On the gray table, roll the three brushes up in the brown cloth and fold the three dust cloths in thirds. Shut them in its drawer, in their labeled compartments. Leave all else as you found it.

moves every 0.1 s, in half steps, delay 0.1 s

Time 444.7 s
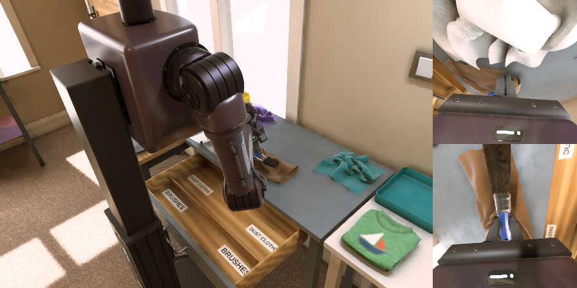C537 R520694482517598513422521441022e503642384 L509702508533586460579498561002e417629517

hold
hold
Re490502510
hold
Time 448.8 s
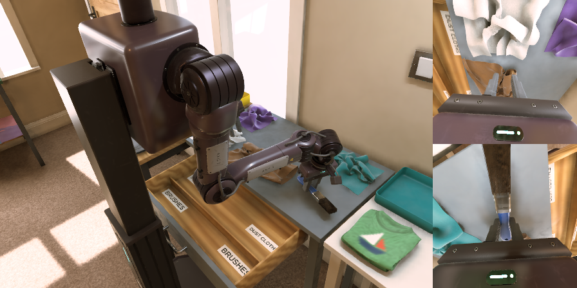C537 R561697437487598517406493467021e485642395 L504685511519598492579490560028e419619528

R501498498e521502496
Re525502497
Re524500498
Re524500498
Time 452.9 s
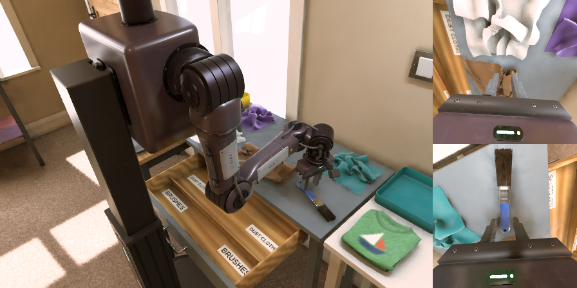C537 R560693437496599512409501459035e493643387 L504686511519598492579490560028e419619528

R477464523497478485500
R476474525496482489500
R474484528496486492500e532496481
R473486529498486493500e534496488
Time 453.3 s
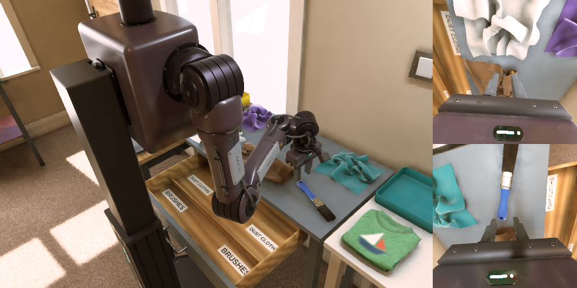C537 R555686443505600509416509447035e497642378 L504685511519598492579490560028e419619528

R475488526496488495500e530496493
R483492515497494498500
hold
hold
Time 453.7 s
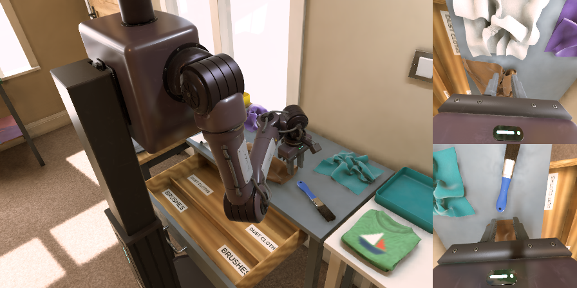C537 R551685448508599506420510441035e503641375 L504685511519598492579490560028e419619528

hold
R473500512508498489500
R445502526517498478500
R434500530521498473500
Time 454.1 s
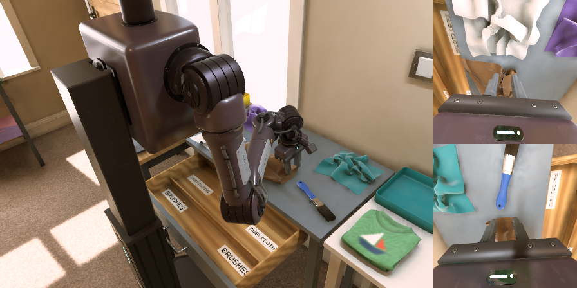C537 R547685450513599511421517441035e501641374 L505686511519598492579490560028e419619528

R436500531521500473500
R442508536518500476500
R451514541517500478500
R454518543517500478500
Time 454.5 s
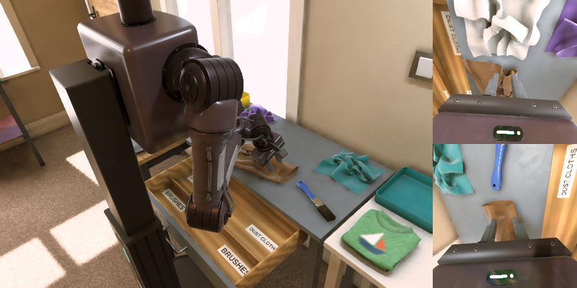C537 R533687459533591526428542445035e477640371 L504686511519598492579490560028e419619528

R453518542517500478500
R450518542517500478500
R452516539516500479500e472490497
R470508523511500486500e483494499
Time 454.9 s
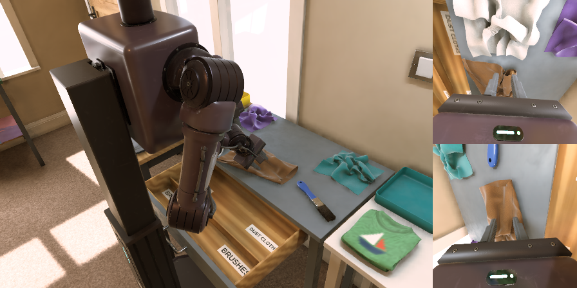C537 R524690468546582535435558450035e470638369 L504686511519598492579490560028e419619528

hold
hold
R502500497
R501502498500500503500
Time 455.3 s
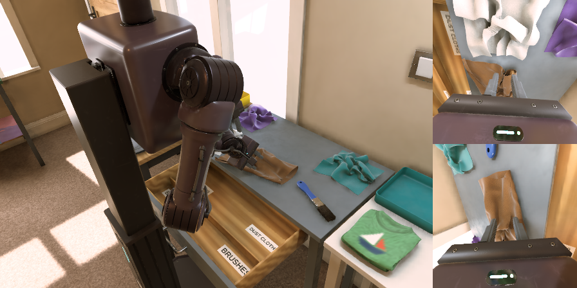C537 R521691470550578537438562453035e468638369 L504686511519598492579490560028e419619528

R500506507495500506500
R498510516493500510500
R500514520490500513500
R500516520490500513500
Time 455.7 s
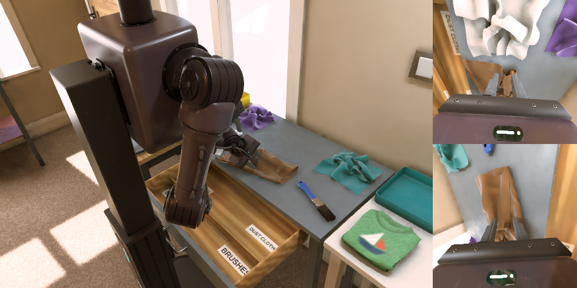C537 R521694473544583533434555450035e469639376 L504686511519598492579490560028e419619528

R500514520490500513500
R499514517490500513500
R500516513494500511500
R504518508496500509500e520506520
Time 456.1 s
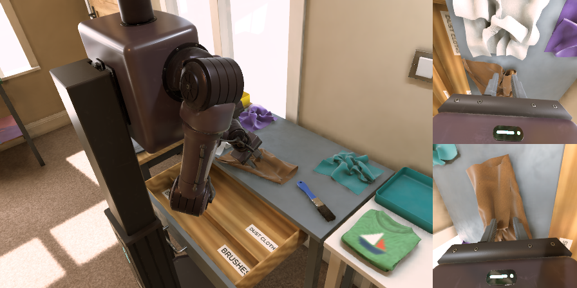C537 R521697477537588528429547447035e470640383 L504686511519598492579490560028e419619528

R508518506494500508500e527508518
R508516506495500506500e524506518
R505510504e514502511
R501502498499500502500
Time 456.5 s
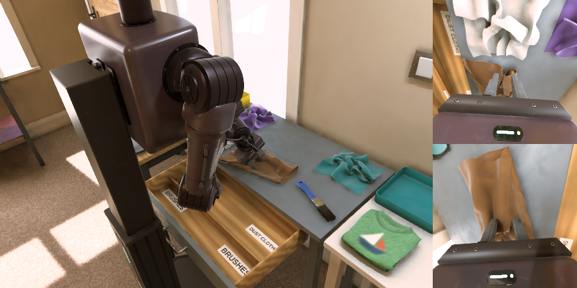C537 R523701479532591525427541445035e475641387 L504686511519598492579490560028e419619528

R500500497
hold
hold
hold
R500500497500500500496
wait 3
